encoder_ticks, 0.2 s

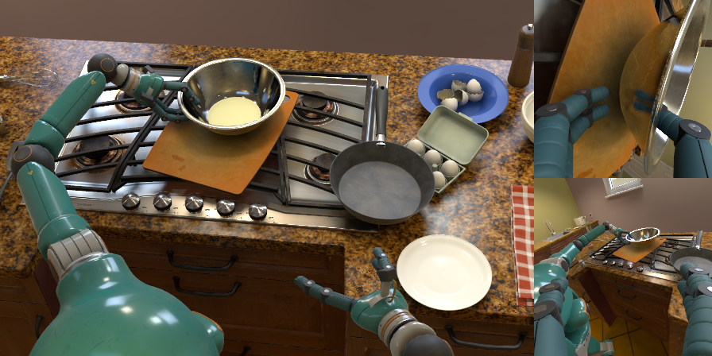R joints 63 54 31 123 -59 87 -78, 347 -176 346, 16 96 -23, 96 -21 -19, 126, tips 0 -75 146, 12 74 147, -12 74 147. L joints 18 86 17 66 -55 71 -60, 520 580 92, 64 -47 -60, 49 -35 80, 33, tips 0 26 146, 12 -24 147, -12 -24 147. Torso joints 428. Camera -196 -756 1438, 39 56 -73, 78 -62 -6
2766,2664,2398,3451,1381,3042,1159,126,0,-75,146,12,74,147,-12,74,147,2247,3026,2239,2803,1418,2855,1365,33,0,26,146,12,-24,147,-12,-24,147,428

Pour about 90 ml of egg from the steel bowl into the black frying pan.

2766,2664,2399,3451,1381,3042,1159,126,0,-75,146,12,74,147,-12,74,147,2261,3019,2221,2809,1412,2841,1368,23,0,20,146,12,-19,147,-12,-19,147,428
